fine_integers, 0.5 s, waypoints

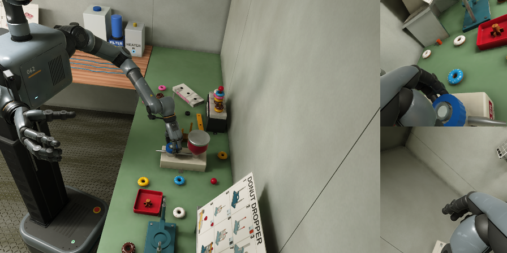R 488 -321 663, 93 37 -3, 37 -93 1, 96, tips 17 -13 122, 29 106 123, 6 107 125, -18 107 121. L 559 263 108, 1 1 -100, -82 57 0, 52, tips 16 -13 123, 27 -81 125, 6 -81 125, -14 -43 56. Base. Camera 912 -717 1171, -20 73 -66, 92 36 12
48781,-32143,66315,-20537,-3999,-19887,9600,1684,-1268,12194,2906,10596,12350,560,10700,12461,-1797,10679,12108,55913,26265,10788,-14463,27767,63,5164,1594,-1316,12337,2668,-8123,12459,560,-8138,12458,-1359,-4312,5625,0,0,0

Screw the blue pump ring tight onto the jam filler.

48850,-32243,66283,-20539,-3992,-19878,9600,1682,-1267,12194,2905,10594,12350,560,10697,12462,-1797,10676,12109,55837,26367,10617,-3179,31201,-21,3741,1750,-2018,12292,2669,-7784,12458,560,-7783,12405,-1339,-4321,5626,-6,0,-12
